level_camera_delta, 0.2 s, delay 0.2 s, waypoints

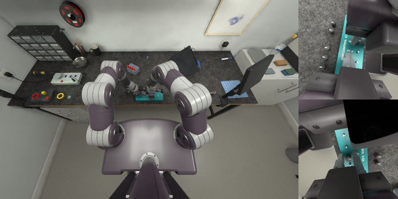R 17 802 414, -1 100 1, -1 -1 100, 30. L -43 803 444, 59 81 1, 1 1 -100, 0. Base. Head 0 64. Camera 852, 0 90 44, 100 0 0

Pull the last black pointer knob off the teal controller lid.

R500500501500500499470 L499510499500500502500 B500500500
